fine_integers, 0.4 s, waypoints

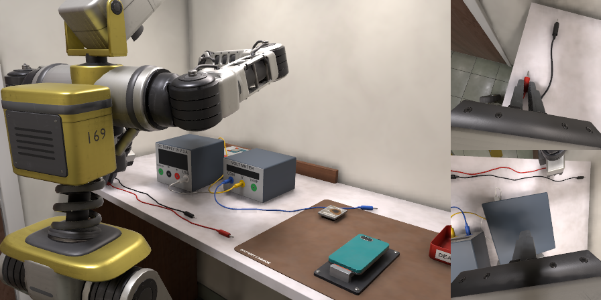R 475 36 190, -12 29 -95, 20 95 26, 0. L 328 271 18, 9 50 -86, 96 -29 -7, 11. Base. Camera -564 -571 435, 87 41 -26, 43 -90 0
47529,3619,18972,-2703,-29508,-4160,0,32762,27149,1753,-21997,-16033,-5326,1057,0,0,0

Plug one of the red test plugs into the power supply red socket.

47564,3762,16574,-2701,-29504,-4152,20,32838,22170,4997,-25242,-13882,-3878,0,-3,-3,-3
